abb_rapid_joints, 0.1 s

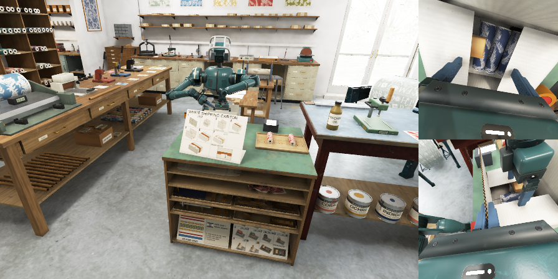R joints 55 39 -57 110 -81 55 -35, 422 11 169, 0 86 -51, 100 0 -1, 3. L joints 101 24 -109 83 -79 78 56, 514 105 107, 0 1 -100, -1 -100 -1, 110. Torso joints 374. Base. Camera 2308 338 786, -88 -16 -44, -19 98 1
T_ROB_R: MoveAbsJ [55.2,38.8,-57.1,110.3,-81.3,55.3,-34.7], vmax, fine, tool0;
T_ROB_R: g_MoveTo 3.5;
T_ROB_L: MoveAbsJ [100.7,23.9,-108.7,83.5,-78.6,77.6,56.3], vmax, fine, tool0;
T_ROB_L: g_MoveTo 109.7;
Set_torso [374.2];
Set_base [0.0,0.0,0.0];

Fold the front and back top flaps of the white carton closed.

T_ROB_R: MoveAbsJ [55.2,38.8,-57.1,110.2,-81.3,55.4,-34.8], vmax, fine, tool0;
T_ROB_R: g_MoveTo 0.0;
T_ROB_L: MoveAbsJ [100.6,23.9,-108.7,83.4,-78.6,77.4,56.2], vmax, fine, tool0;
T_ROB_L: g_MoveTo 110.0;
Set_base [0.0,0.1,0.0];
